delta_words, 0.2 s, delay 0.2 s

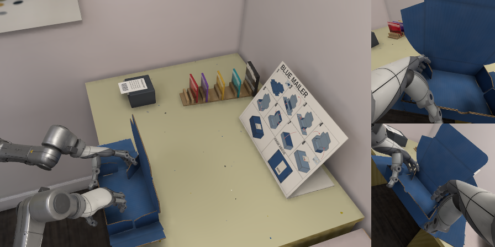R -238 967 582, 8 100 6, 75 -10 66, 69, tips 12 10 134, 25 92 135, 6 98 136, -11 94 132. L -243 1025 755, 38 77 -51, -75 -8 -66, 104, tips 6 32 120, 33 -138 117, 6 -134 119, -11 -130 120. Base. Camera 1074, 0 71 71, 100 -1 0

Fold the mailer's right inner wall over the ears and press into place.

R right 11 down 2 near 52 tipaway 12 cw 1 tipright 14 close 4t500501500i500497500m500495500r500497500 L down 8 away 1 tipnear 1 tipleft 2t500497501i492505503m501499500r500499500 B500500500
